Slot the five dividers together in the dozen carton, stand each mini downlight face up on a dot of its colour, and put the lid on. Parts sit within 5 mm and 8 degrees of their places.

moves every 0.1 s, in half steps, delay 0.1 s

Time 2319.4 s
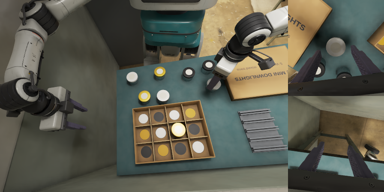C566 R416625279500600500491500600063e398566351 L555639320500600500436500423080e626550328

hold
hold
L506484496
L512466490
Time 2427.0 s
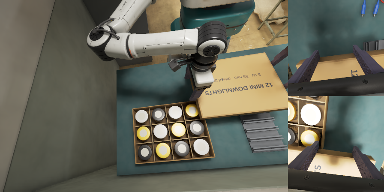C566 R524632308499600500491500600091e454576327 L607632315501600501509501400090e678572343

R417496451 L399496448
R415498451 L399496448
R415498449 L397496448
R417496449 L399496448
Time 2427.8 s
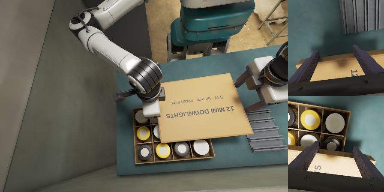C566 R485631287500600500491500600091e437574343 L569631294501600501509501400090e641572319

R488498488 L470498487
hold
R508498500
hold
R506498500 L488498496
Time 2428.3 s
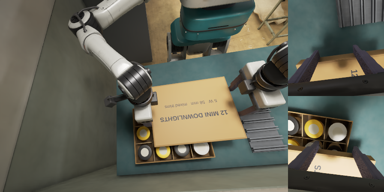C566 R481631285499600500491500600091e437574344 L565632292501600501509501400090e634572317

R494498490500500498500 L478500486
R482500478498500500500 L464502477496500504500
R467500469 L449506467494500504500
R459500461496500500500 L441508461494500506500
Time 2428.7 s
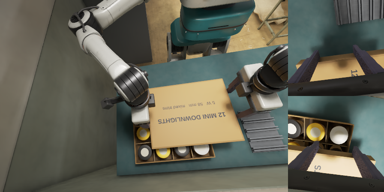C566 R478631282499600499492501600091e437574344 L562632289501600500509500400090e631572317

R457500459496500500500 L439508457494500506500
R459500459496500500500 L441508459
R465504467496500500500 L447508467494498504500
R476508474 L458512475
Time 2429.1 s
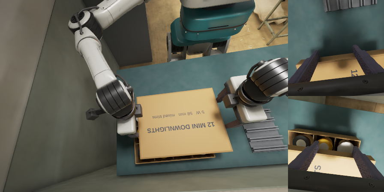C566 R467632274497600497492503600091e437573343 L551634281499600498509498400090e619572316

R486514484498500500500 L468516485496500504500
R492520492 L474520490
R496516494 L478516494
R500510494 L480508494
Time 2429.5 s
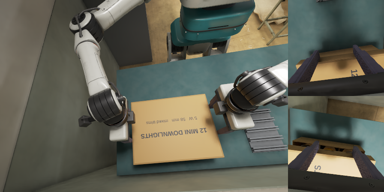C566 R462635270496600495492504600091e437574343 L545638277498600496509496400090e612573316

R502506492 L484504492
R502504492 L484502490
R502504492 L484500492
R502506492 L484500494500498502500
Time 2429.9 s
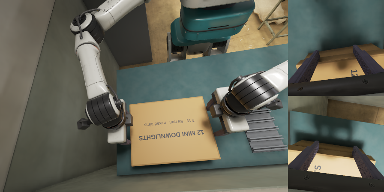C566 R460637268496600495492504600091e438575342 L543640275498600495509496400090e609574317

R502510494504500496500 L484504494502500502500
R504516498506500494500 L486506496504500500500
R506518500506500494500 L488506498506500498500
R506518500506500496500 L488506498
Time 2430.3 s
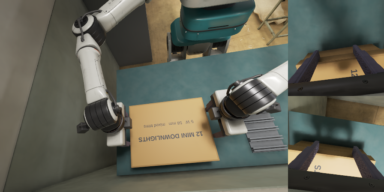C566 R459639267498600498491502600091e439576341 L543641274499600498509498400090e606574317

R506512500 L488504498502500502500
hold
L488502500500500502500
hold
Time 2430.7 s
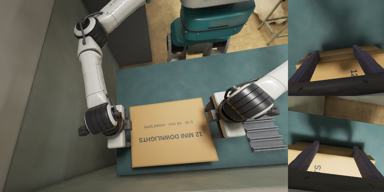C566 R459641267499600500492500600090e440577340 L543641274501600500509500400091e603574318

hold
R508508502 L490508502
R510514502 L492516502
R510516504 L494518502
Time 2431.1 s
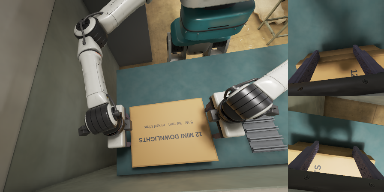C566 R459642267499600500492500600090e440577340 L543642274501600500509500400091e603574318

R510512502 L494514504
R510512502 L494512502
R510512500 L492510502
L492506502
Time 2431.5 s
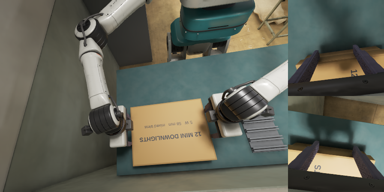C566 R459645268499600500492500600090e440578340 L543646274501600500508500400091e604576318

hold
R510502500
hold
L494498500
R500502500 L502498502
R490498498 L512496502
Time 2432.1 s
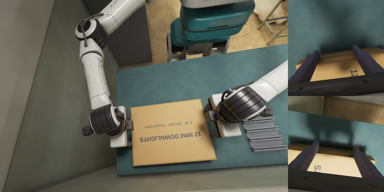C566 R459646268499600500492500600091e440578340 L543647275501600500509500400090e604577318

R484484498500500498500 L516482502
R488466498 L512466500
R494444500 L506444500
R498426500e498464498 L504428500
